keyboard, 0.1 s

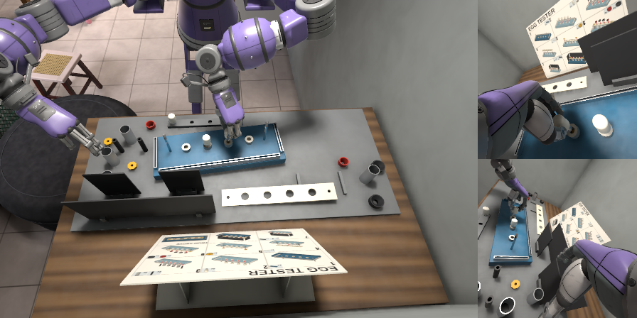R -398 564 374, 0 100 0, 88 0 -48, 96, tips 15 -12 123, 23 106 124, 6 106 125, -10 40 66. L -26 674 484, 0 100 0, -56 0 83, 19, tips 15 -29 124, 23 -63 125, 6 -63 125, -10 -42 59. Base. Camera 797, 1 87 49, 100 -1 0

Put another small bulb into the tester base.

L> f3 x15
